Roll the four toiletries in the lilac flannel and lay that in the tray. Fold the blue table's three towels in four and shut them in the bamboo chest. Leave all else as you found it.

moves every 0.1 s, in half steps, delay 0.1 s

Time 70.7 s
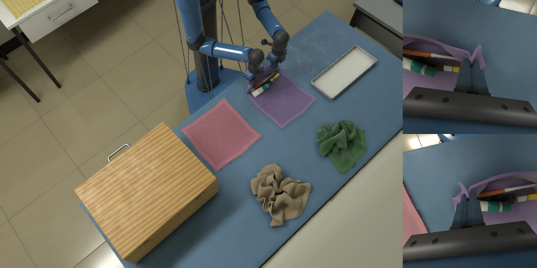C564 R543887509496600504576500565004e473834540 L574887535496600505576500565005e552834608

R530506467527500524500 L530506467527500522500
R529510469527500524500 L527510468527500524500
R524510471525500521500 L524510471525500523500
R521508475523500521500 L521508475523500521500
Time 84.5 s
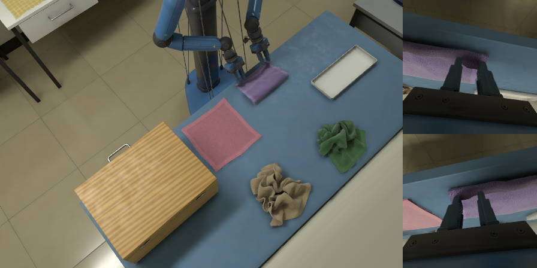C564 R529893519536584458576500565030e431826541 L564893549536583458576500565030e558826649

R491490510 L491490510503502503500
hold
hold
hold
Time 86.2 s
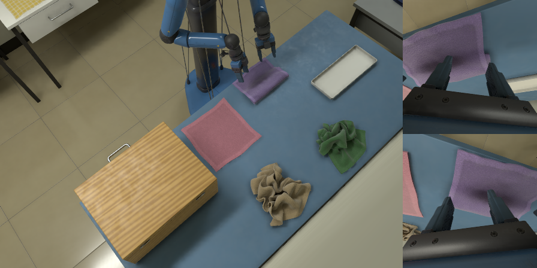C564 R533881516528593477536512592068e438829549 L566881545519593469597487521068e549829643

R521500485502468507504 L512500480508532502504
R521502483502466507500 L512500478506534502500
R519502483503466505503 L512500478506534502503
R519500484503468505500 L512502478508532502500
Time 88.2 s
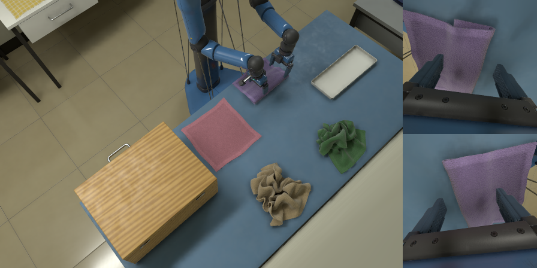C564 R550882501513598512435500576094e476834538 L578882526487599489565500424094e554834605

R500504500 L499502498
R503522503 L497522497
R504542507 L494542498
R506550510 L490550497
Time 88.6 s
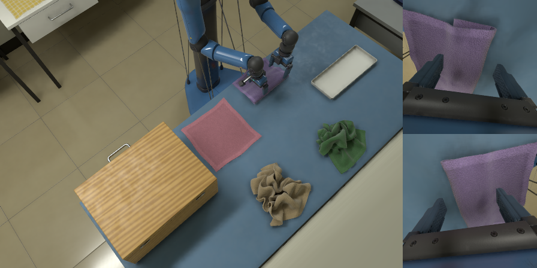C564 R550885502513598511435500576094e475834538 L578885525487599489565500424094e554834605

R506548510 L490548497
R504538507 L494538498
R503528505 L497528497
R503524503 L497524497
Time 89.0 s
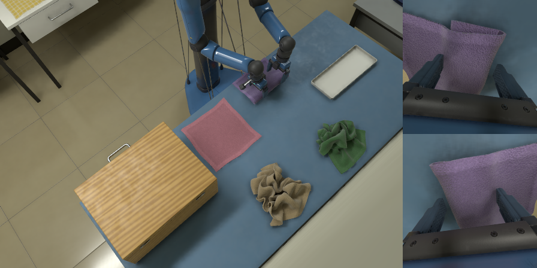C564 R552895504513598511435500576094e475834538 L576895525487599489565500424094e554834605

R503522503 L498522499
R502512501 L498512499
R500504500
R500500500
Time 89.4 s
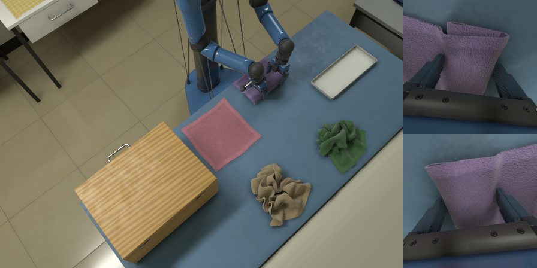C564 R552899504513598511435500576094e476834538 L576899524487599489565500424094e554834605

hold
hold
hold
hold
hold
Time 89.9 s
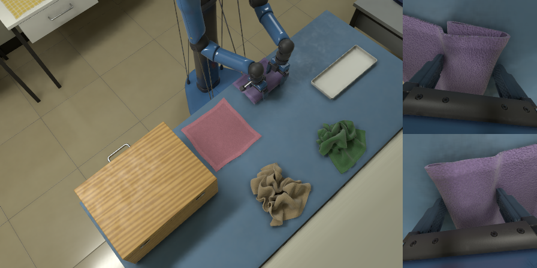C564 R552899504513598511435500576094e476834538 L576899524487599489565500424094e554834605

L500500500
hold
hold
R502500499500500500497 L502500499500500500497
R503500497 L503500497
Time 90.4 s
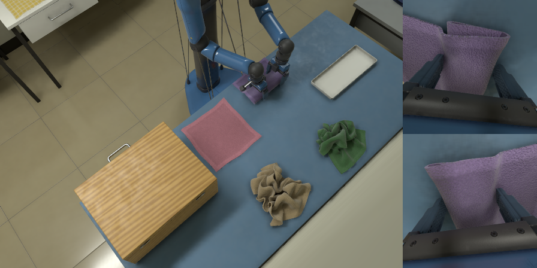C564 R552899504513598511435500576094e476834538 L576899524487599489565500424094e554834605

R504498495 L504500495
R504498495 L503498497500500500497
R503500497500500500497 L503498497500500500497
R502500499 L503500497
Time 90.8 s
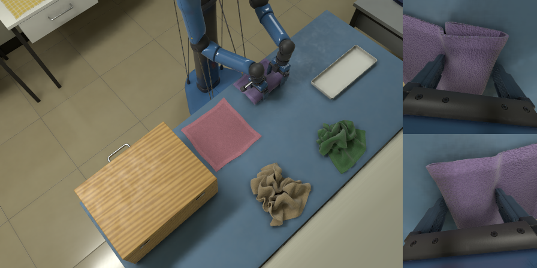C564 R553899503513598511435500576091e477834538 L576899523487599489565500424090e554834604

R503500497500500500497 L503500497500500500497
R503500497 L502500499
R502500499500500500497 L502500499500500500497
hold
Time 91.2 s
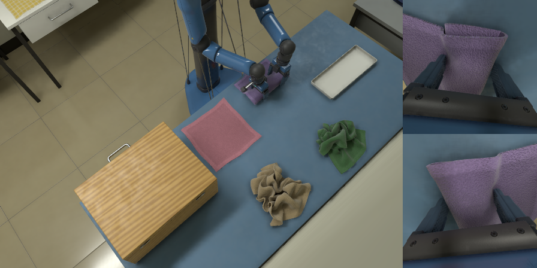C564 R553899503513598511435500576085e478834537 L577899523487599489565500424085e555834603

R500500500500500500497 L500500500500500500497
hold
R500498500500500500497 L500500500500500500497
hold
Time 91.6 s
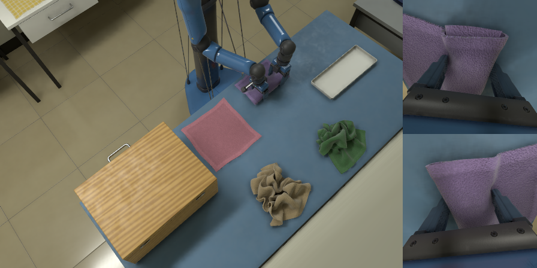C564 R554899502513598511435500576079e478834537 L577899523487599489565500424079e555834603

R500500500500500500497 L500498500500500500497
hold
R500500500500500500497 L500500500500500500497
hold
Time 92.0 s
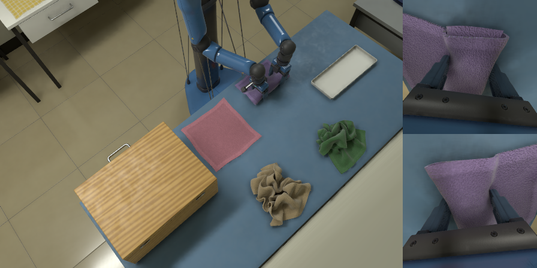C564 R554899502513598512435500576073e478834537 L577899523487599489565500424073e555834603

R500500500500500500497 L500500500498500499497
hold
R500500500500500500497 L500500500500500500497
hold
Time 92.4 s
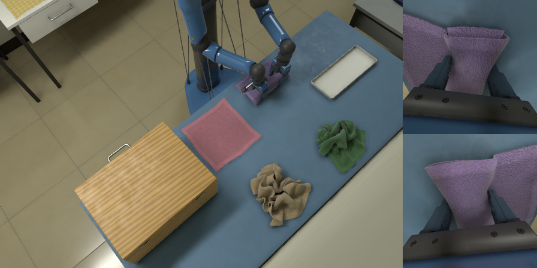C564 R554899502513598512435500576067e478834537 L577899523487598488565500424067e555834603

R500500500500500500497 L500500500500500500497
hold
R498500499498500499497 L500500500500500500497
hold
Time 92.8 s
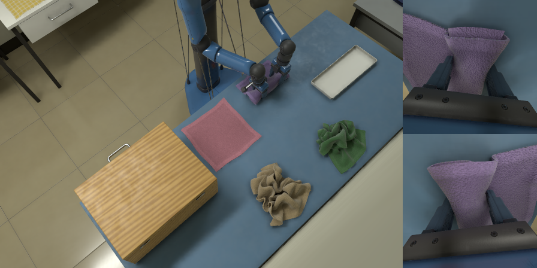C564 R554899502513598512435500576062e478834537 L577899523487598488565500424062e555834603

R500500500500500500497 L500500500500500500497
hold
R500500500500500500497 L500500500500500500497
hold
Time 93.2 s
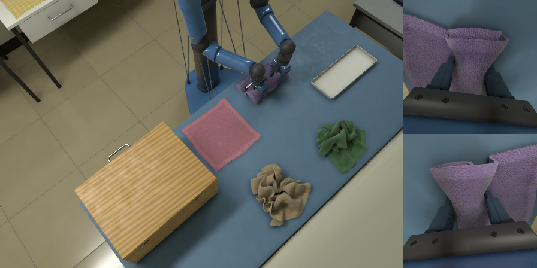C564 R554899502513598511435500576056e478834537 L577899523487598489565500424056e555834603

R500500500500500500497 L500498500500500500497
hold
R500500500500500500497 L500500500500500500497
hold
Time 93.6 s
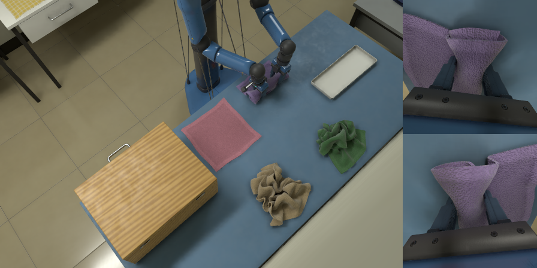C564 R554899502513598511435500576051e478834537 L577899523487598489565500424050e555834603

R500500500500500500497 L500500500500500500497
hold
R498500499500500500497 L500500500501500498497
hold
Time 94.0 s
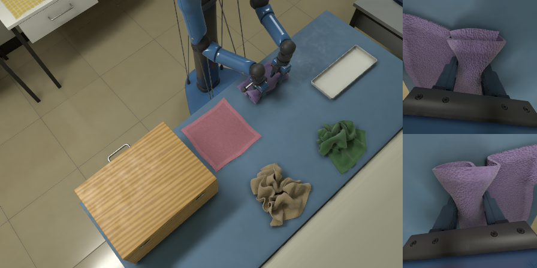C564 R554899502514598511435500576047e478834537 L577899523486598489565500424045e555834603

R500502500499500502497 L499500502500500500497
hold
L500500500500500500497
R498500501500500500497
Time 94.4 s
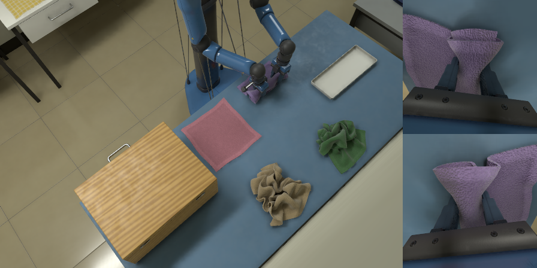C564 R554899502513599511435500576044e478834537 L577899523487598489565500424041e555834603

L500500500500500500497
R500502500500500500497
L500500500500500500497
hold
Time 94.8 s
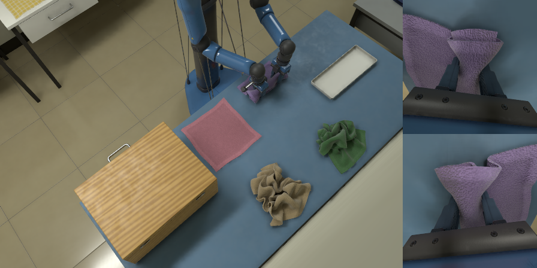C564 R554899502513598511435500576042e478834537 L577899523487598488565500424039e555834603

hold
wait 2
R498490499 L500488500
R498480499 L500478500
R500472500500500500497 L502472501500500500497
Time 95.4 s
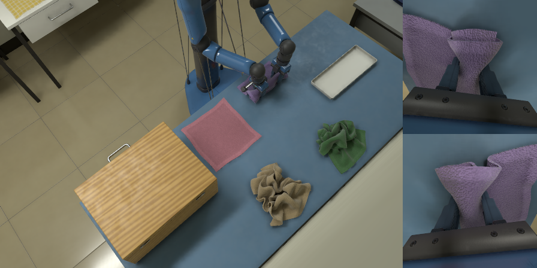C564 R554898502513598511435500576042e477834537 L577898523487598488565500424037e555834603

R502468501 L502468501
R502460499498500499497 L502460499500500500497
R505452495497500497500 L503452497499500498500
R506450493497500497497 L506448493497500497497
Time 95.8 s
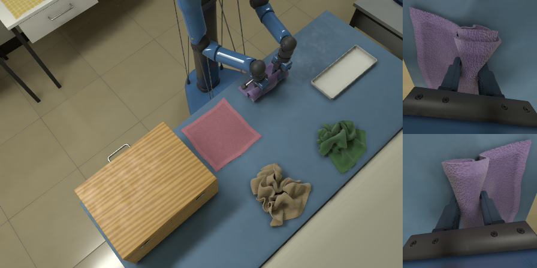C564 R554891502514599510435501576037e477834537 L577891523487598488565500424033e555834603

R507450491497500497500 L507450491497500497500
R509454490497500497497 L507454490497500497497
R506472493 L507474491
R503492497500500500497 L503492497498502499497
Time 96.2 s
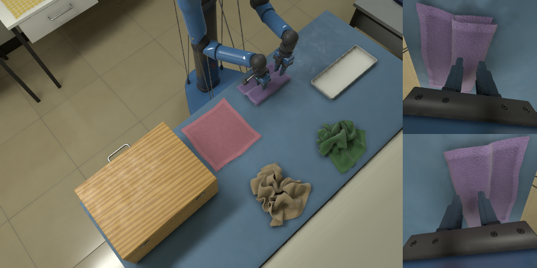C564 R555880500516598508435505576031e478834537 L579880521489598486565496424027e555834602

L500500500
R500500500500500500497 L500500500500500500497
hold
R500500500500500500497 L500500500500500500497
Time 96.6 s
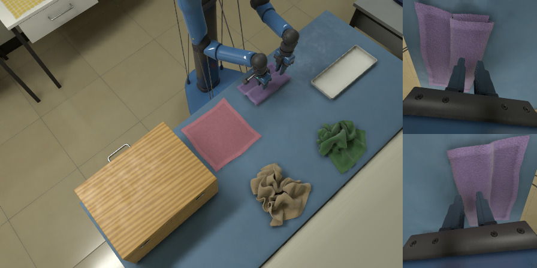C564 R556879500516598508435505576025e479834536 L579879520490598485565495424021e555834602

hold
R500500500500500500497 L500500500500500500497
hold
R500498500500500500497 L499500502500500500497
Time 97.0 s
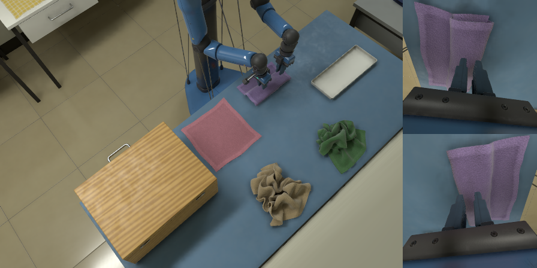C564 R556879500516598508435505576019e479834536 L579879520490598485565495424015e555834602

hold
R500500500500500500497 L500498500500500500497
hold
R500500500500500500497 L500500500500500500497
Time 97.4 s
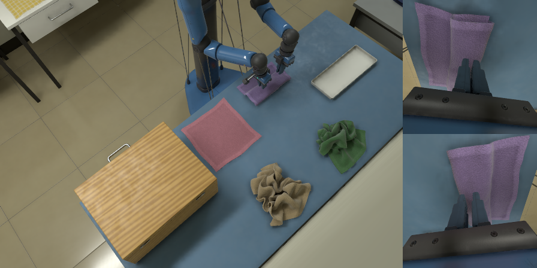C564 R556879500516598508435505576013e479834536 L579879520490598485565495424008e555834602

hold
R499498502500500500497
hold
R498500499500500500519 L499500502500500500524
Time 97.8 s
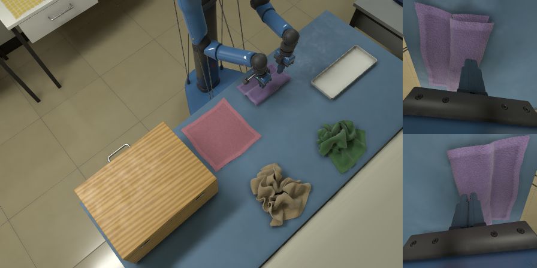C564 R556879500516598508435505576005e479834536 L579879520490598485565495424000e555834602

R486506490502500499500 L511504511499500502500
R473510478504500499540 L525508523499500504540
R466512472504500499540 L529512529498500506540
R464512473504500499540 L529514529500500506540
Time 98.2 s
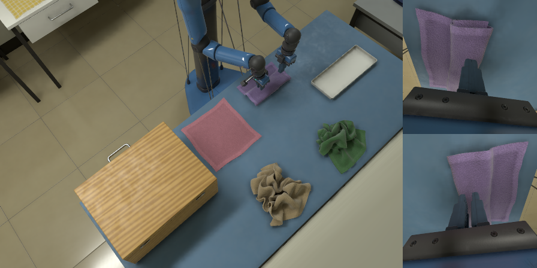C564 R553880498517598509435504576019e477834537 L582880523488598485565496424000e555834603

R464512473504500499537 L529514529501500504540
R464514473504500499540 L531512529499500504540
R466514474505500497532 L531512529499500504540
R468512474505500497500 L529512529501500504538
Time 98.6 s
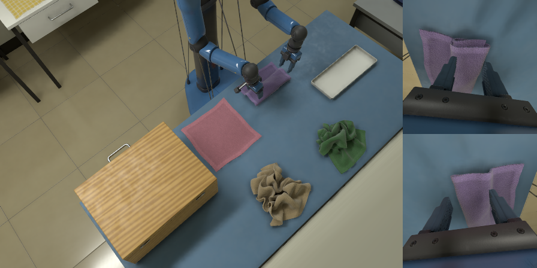C564 R545883492518598513435501576077e475834537 L589883529484597484565498424056e555834606

R478506482 L517508519
L507502506
L502500501500500500500
hold
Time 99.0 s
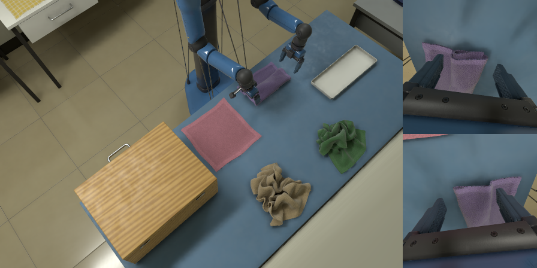C564 R540885488519597515435501576094e474834537 L593885533482597484565500424094e556834606

R499500502499498502500 L498500499
R504510507496498507500 L491510493506500493500
R510520515488500513500 L483520485512500487500
R514526518485500517500 L481524480513500483500
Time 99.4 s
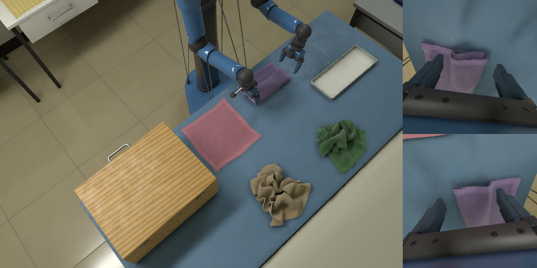C564 R540885489516598514435500576094e475834537 L592886533483598486565500424094e556834606

R514526518485500517500 L483524481513500483500
R509524513491500510500 L487526488510500488500
R505526505497500503500 L493526496
R501526502 L496526499
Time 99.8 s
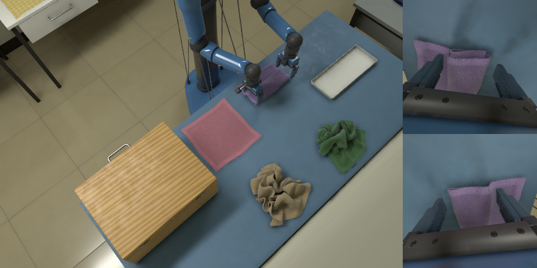C564 R543891492506600505435500576094e476834537 L589891529495600495565500424094e556834603

R501526502 L496526499
R501526502 L498526499
R502524501 L499524498
R500514500 L499514498
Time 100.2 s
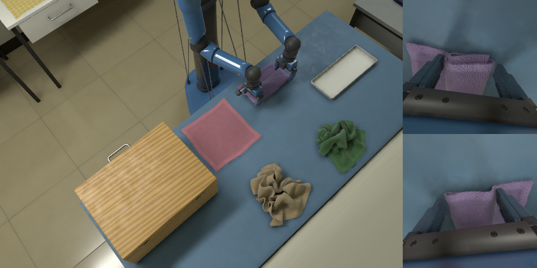C564 R543897493505600504435500576094e476834537 L588897529495600495565500424094e556834603

hold
R499500502 L500500500
hold
R500500500
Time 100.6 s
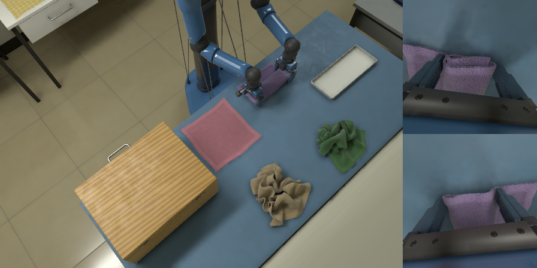C564 R544899493505600504435500576094e476834537 L588899528495600495565500424094e556834603

hold
R501500498500502500493 L500500500500500500493
hold
R502500499500500500500
R502500499500500500504 L498498501
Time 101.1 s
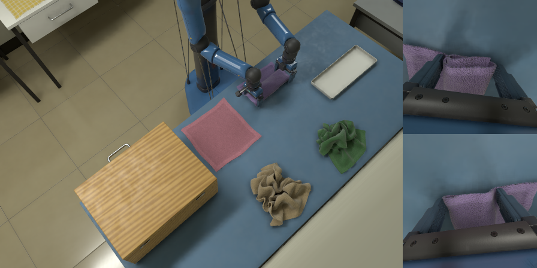C564 R544899493505600505435500576090e476834537 L588899528495600495565500424092e556834603

R502498499500500500493 L498500501500500500493
hold
R502500501 L500500500500500500493
R502500499500500500504
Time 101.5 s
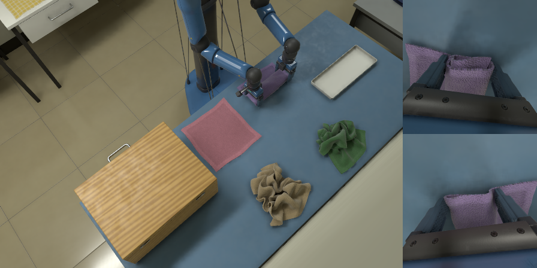C564 R544899492505600505435500576086e477834537 L587899529495600495565500424074e556834603

R502500499500500500493 L498498499500500500493
hold
L498500499500500500493
R499500502500500500493
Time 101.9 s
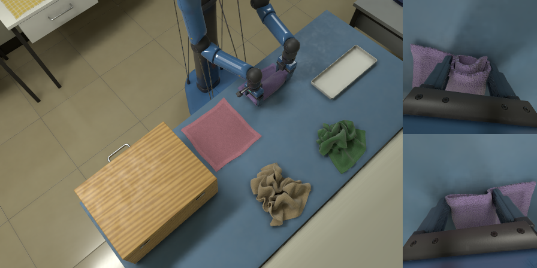C564 R545899492505600505435500576082e477834536 L587899528495600495565500424060e556834603

R499500502500500500493 L500500500500500500493
hold
L500500500500500500493
R500500500500500500493
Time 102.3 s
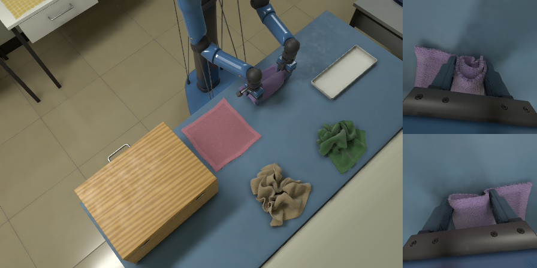C564 R545899492505600505435500576068e477834536 L587899528495600495565500424046e556834603

L500500500500500500493
R500498500500500500493
L499500502500500500493
R500500500500500500493
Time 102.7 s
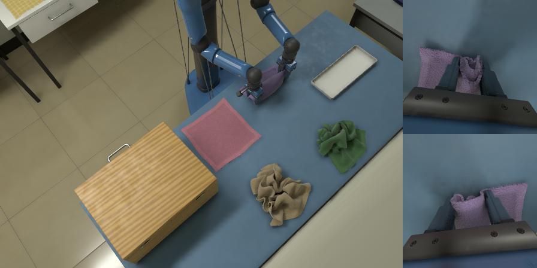C564 R545899492505600505435500576057e477834536 L587899528495600495565500424034e556834603

L500500500500500500493
R500500500500500500493 L500500500
L500500500500500500493
R500500500500500500493
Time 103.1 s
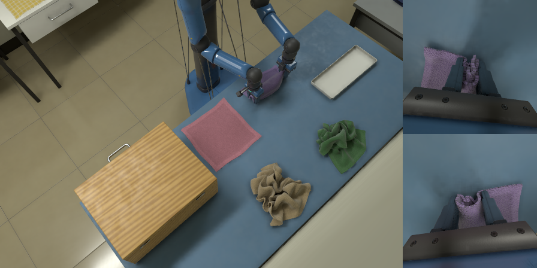C564 R545899492505600505435500576044e477834536 L587899528495600495565500424021e556834603

L500500500500500500493
R500500500500500500493
L500500500500500500493
hold
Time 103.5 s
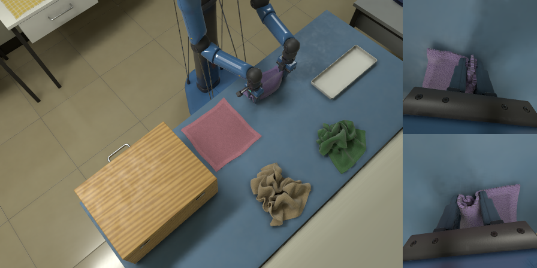C564 R545899492505600505435500576038e477834536 L587899528495600495565500424017e556834603

hold
R500502500500500500493
L500500500502500501494
R500504500499500502493
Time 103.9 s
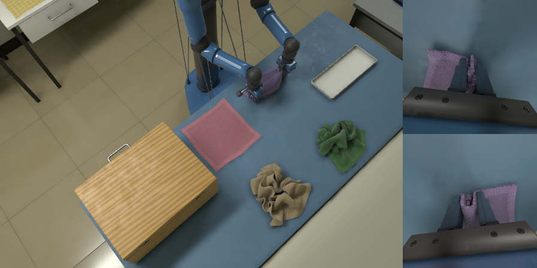C564 R545899492506600505435500576029e477834536 L587899529495600495565500424016e556834603

L502500501500500500500
R501504498500500500493
hold
R498506499
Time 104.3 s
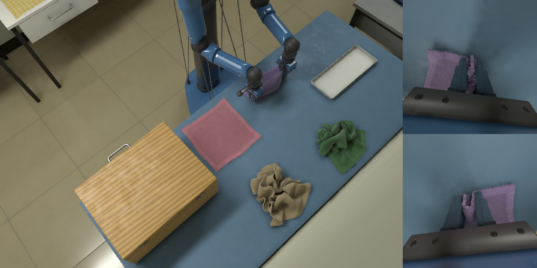C564 R545898492506600505435500576023e477834536 L587899529495600495565500424016e556834603

R498506499
R498506499499500502493
R498506499499500502504
R498506499500500500504
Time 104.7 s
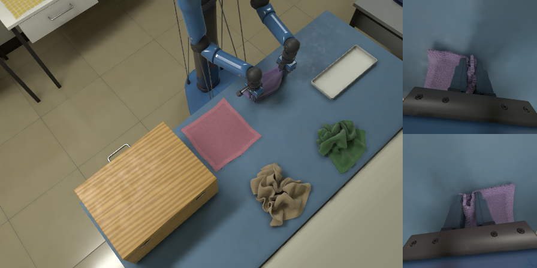C564 R545898492506600504435501576022e477834537 L587899529495600495565500424016e556834603

hold
hold
R498506499501500502500
hold
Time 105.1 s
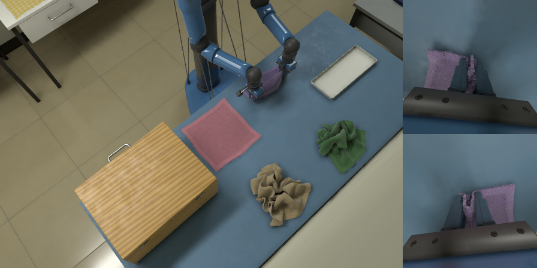C564 R545898492506600504435501576022e477834537 L587899529495600495565500424016e556834603

hold
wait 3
R498506499499502502490 L500500500500500500490
R498502499 L500498500
R498500499 L501496498
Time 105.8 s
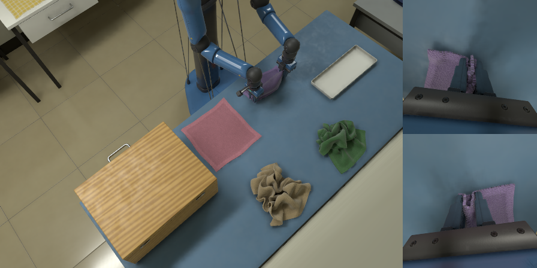C564 R545898492506600504435501576022e477834536 L587899529495600495565500424016e556834603

R498500499 L501494498
R500496500500500500490 L500492500500500500493
R500490500500500500491 L500488500500500500493
R498484499500500500492 L500482500500500500493
